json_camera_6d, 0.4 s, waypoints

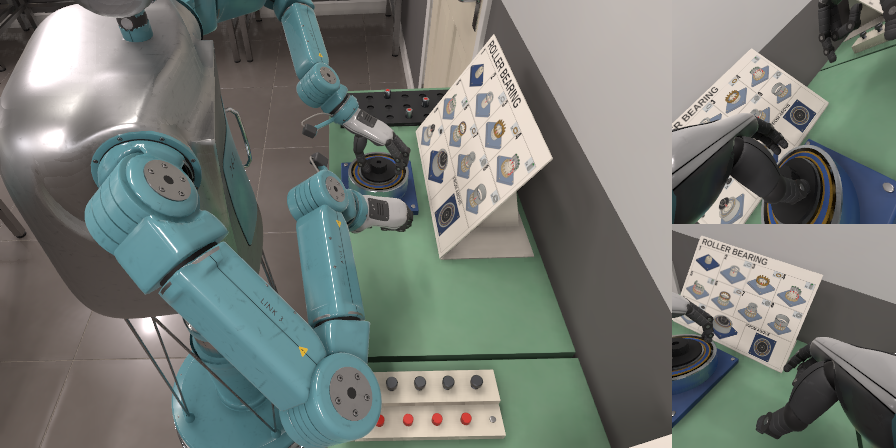R 84 2 880, 4 29 96, 100 -4 -3, 50, tips 15 3 124, 15 91 125, 6 44 74. L 100 -124 1043, 23 70 68, -91 -8 40, 56, tips 20 -13 124, 21 -84 125, 4 -85 125. Base. Camera 1637, -4 -66 -75
{"right": {"position": [0.084, 0.002, 0.880], "rotation": [-0.026, -0.957, 0.289, 0.999, -0.035, -0.026], "gripper": 0.050, "thumb": [0.015, 0.003, 0.124], "index": [0.015, 0.091, 0.125], "middle": [0.006, 0.044, 0.074]}, "left": {"position": [0.100, -0.124, 1.043], "rotation": [-0.334, 0.712, -0.618, -0.913, -0.081, 0.400], "gripper": 0.056, "thumb": [0.020, -0.013, 0.124], "index": [0.021, -0.084, 0.125], "middle": [0.004, -0.085, 0.125]}, "base": [0.000, 0.000, 0.000]}

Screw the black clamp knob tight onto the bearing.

{"right": {"position": [0.084, 0.002, 0.880], "rotation": [-0.020, -0.959, 0.281, 0.999, -0.027, -0.021], "gripper": 0.049, "thumb": [0.015, 0.003, 0.124], "index": [0.015, 0.091, 0.125], "middle": [0.006, 0.044, 0.075]}, "left": {"position": [0.099, -0.136, 1.056], "rotation": [-0.333, 0.712, -0.618, -0.916, -0.088, 0.392], "gripper": 0.064, "thumb": [0.015, -0.005, 0.124], "index": [0.021, -0.084, 0.125], "middle": [0.004, -0.085, 0.125]}, "base": [0.000, 0.000, 0.000]}
